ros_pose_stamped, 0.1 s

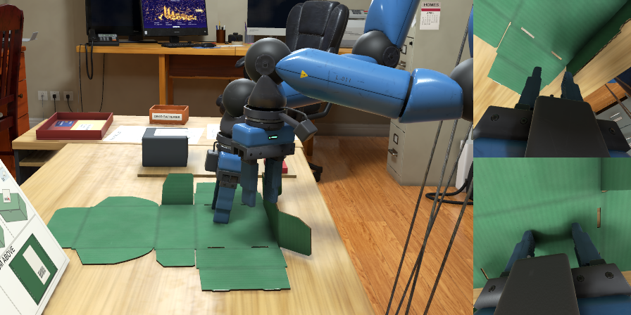R 505 -33 17, 17 0 -98, 3 -100 0, 60. L 445 122 99, 3 -2 -100, -87 -49 -2, 34. Base. Camera 542 1072 421, -6 -96 -26, -100 5 2
right_pose: {position: {x: 0.5050, y: -0.0329, z: 0.0169}, orientation: {x: -0.996, y: -0.013, z: -0.087, w: 0.001}}
right_gripper: {position: 0.0601}
left_pose: {position: {x: 0.4447, y: 0.1219, z: 0.0990}, orientation: {x: 0.862, y: -0.506, z: 0.018, w: 0.001}}
left_gripper: {position: 0.0341}
base: {forward: 0.0000, left: 0.0000, turn_left: 0.000}

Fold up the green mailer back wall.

right_pose: {position: {x: 0.5057, y: -0.0333, z: 0.0067}, orientation: {x: -0.996, y: -0.013, z: -0.088, w: 0.001}}
right_gripper: {position: 0.0603}
left_pose: {position: {x: 0.4832, y: 0.1505, z: 0.0917}, orientation: {x: 0.936, y: -0.351, z: 0.025, w: 0.000}}
base: {forward: -0.0002, left: 0.0001, turn_left: 0.000}
